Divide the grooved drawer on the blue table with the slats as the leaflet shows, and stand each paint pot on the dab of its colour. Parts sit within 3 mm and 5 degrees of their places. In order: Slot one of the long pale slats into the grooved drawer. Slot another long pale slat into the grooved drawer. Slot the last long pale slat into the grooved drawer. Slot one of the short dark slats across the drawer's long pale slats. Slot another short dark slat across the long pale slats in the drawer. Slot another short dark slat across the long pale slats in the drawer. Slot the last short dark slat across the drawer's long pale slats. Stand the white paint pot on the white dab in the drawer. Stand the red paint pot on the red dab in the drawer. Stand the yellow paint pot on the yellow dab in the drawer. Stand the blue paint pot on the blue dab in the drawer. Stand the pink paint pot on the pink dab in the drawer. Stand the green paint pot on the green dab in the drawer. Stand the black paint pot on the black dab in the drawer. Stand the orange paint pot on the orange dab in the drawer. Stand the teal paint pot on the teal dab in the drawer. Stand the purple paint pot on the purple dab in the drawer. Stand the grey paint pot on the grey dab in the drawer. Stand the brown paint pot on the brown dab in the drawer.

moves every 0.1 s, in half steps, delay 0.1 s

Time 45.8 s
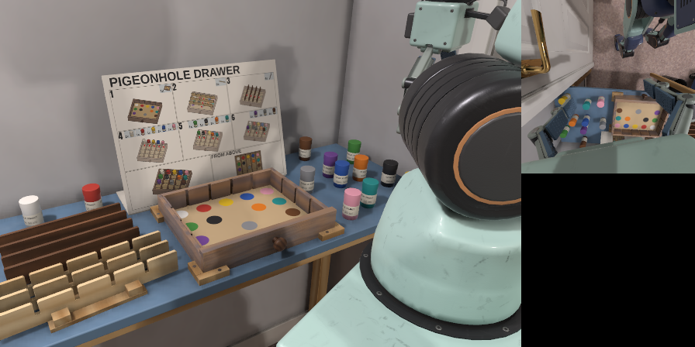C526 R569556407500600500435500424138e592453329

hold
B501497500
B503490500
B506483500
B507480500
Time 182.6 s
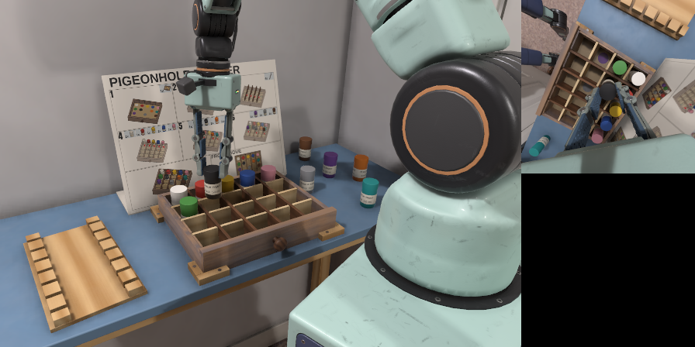C526 R479592438497599488403500525034e510466385

hold
hold
hold
R500510500
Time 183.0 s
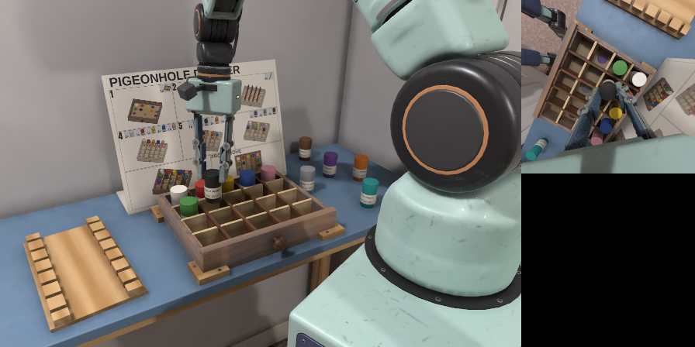C526 R479593437497599488403500524034e510467386

R500522500
R501538502
R501548502e495524524
R501546502
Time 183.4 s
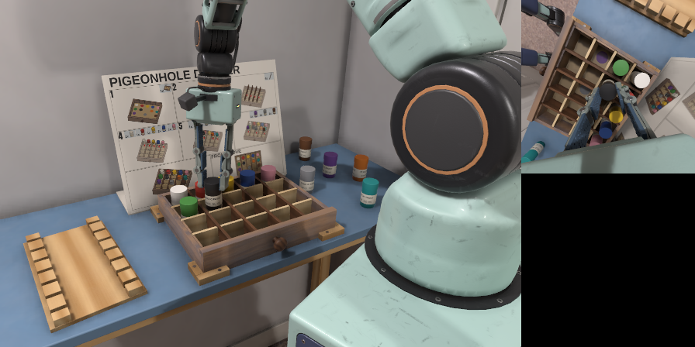C526 R479601438497599488403500524034e509471389

R501534502
R500522500
R500512500502500499512
hold
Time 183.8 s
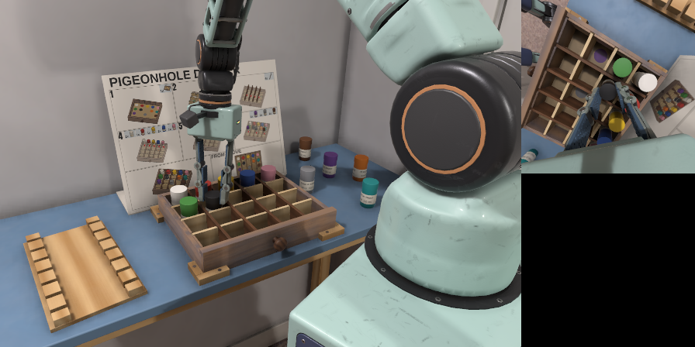C526 R479606438497599488403500524035e508473391

hold
hold
hold
hold
R500488500
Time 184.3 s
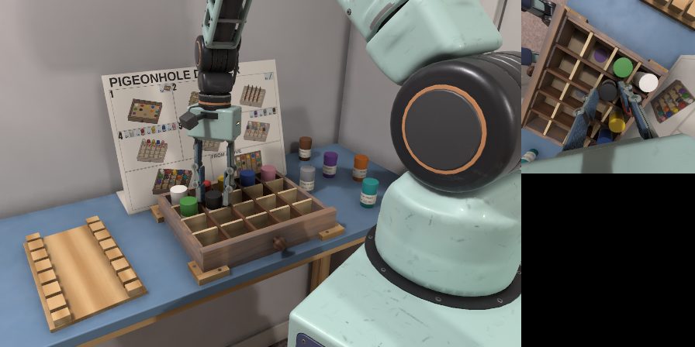C526 R479606438497599488403500524046e508474391

R501472502
R504452502
R514438508500498500506
R543444526
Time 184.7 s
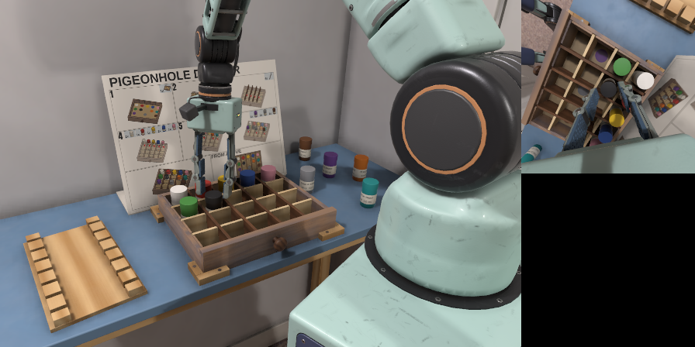C526 R479598438497599489403500524046e510468388

R572458546503498501500
R590478558503496501500
R600492562503496498500
R605498563503496498500
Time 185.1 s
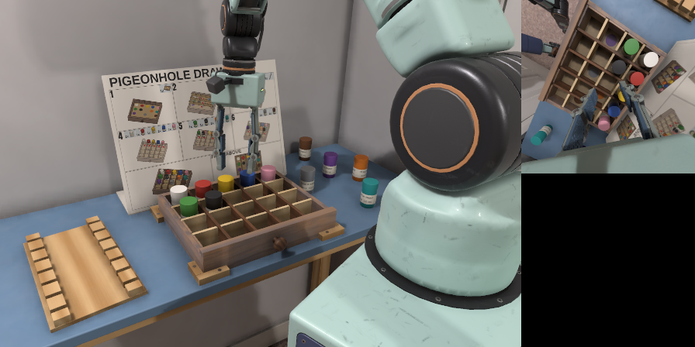C526 R496591448497600491402500522052e520466391

R602500562504496500500
R603500564504496500500
R605500563503496498500
R605500563504496500500
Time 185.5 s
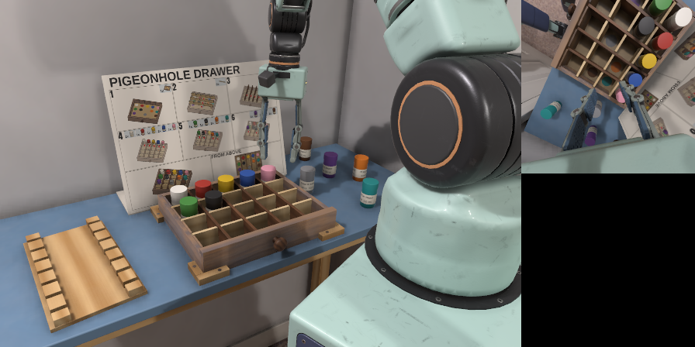C526 R519590462498600493402500519052e530469398

R603500564506496499500
R604500566506496499500
R603502564504494500500
R606502565506494499500
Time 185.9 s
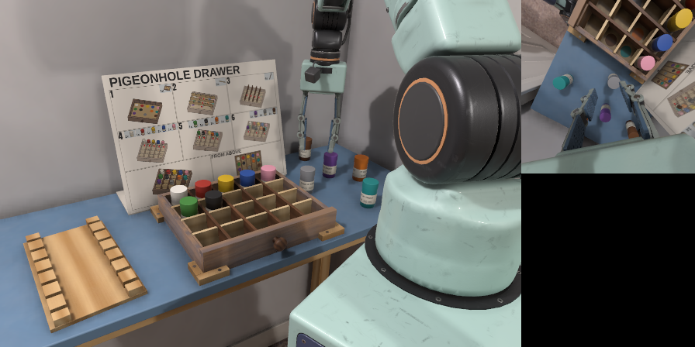C526 R542590476499600496401500515052e541476405

R605504563
R592510557503498498500
R578522549504496500500
R552530532
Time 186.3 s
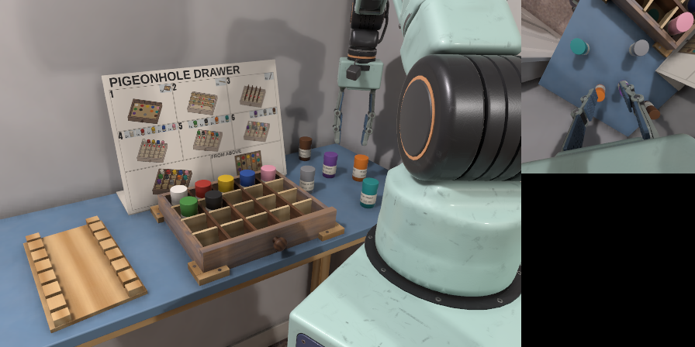C526 R564592489500600498401500512052e551487413

R526534517503500498500
R509526507
R501516502
hold
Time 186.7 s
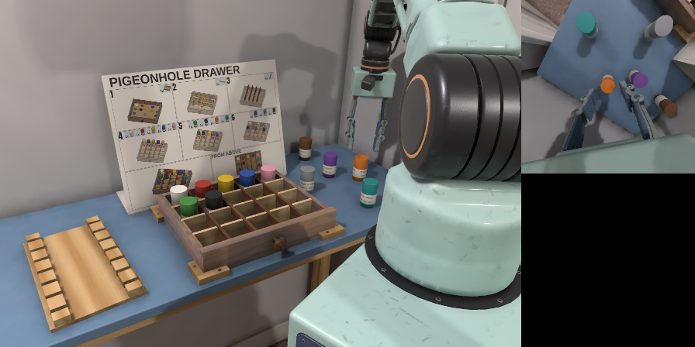C526 R569598493500600499401500512052e553491415

hold
hold
hold
R500516500
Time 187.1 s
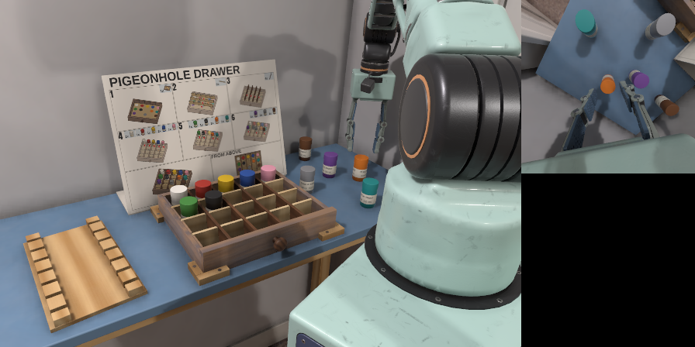C526 R569599493500600500401500512052e553491415

R500530500
R500536500
R501532502500500500489
R501522502
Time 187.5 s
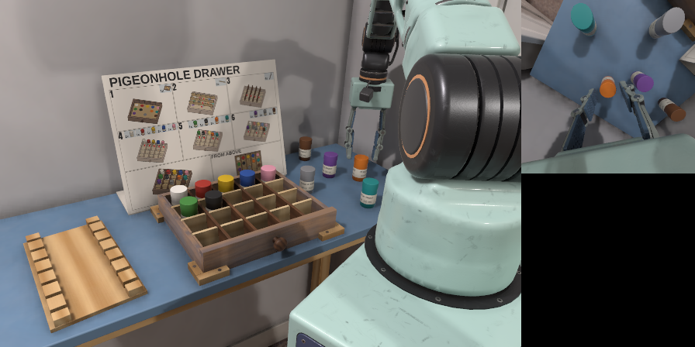C526 R569605493500600500401500512050e553495417

R500512500
hold
hold
hold
R500500500500500500460
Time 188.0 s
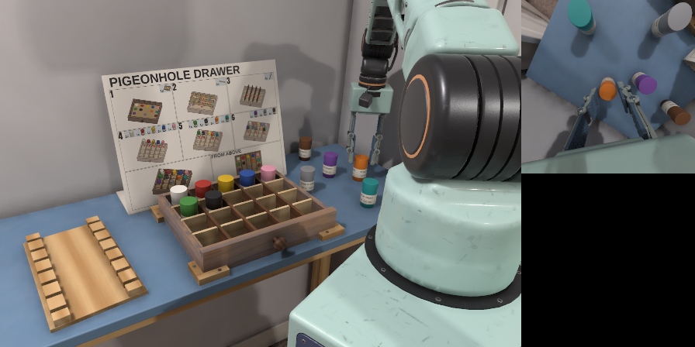C526 R569607493500600500401500512041e553496417

hold
hold
hold
hold
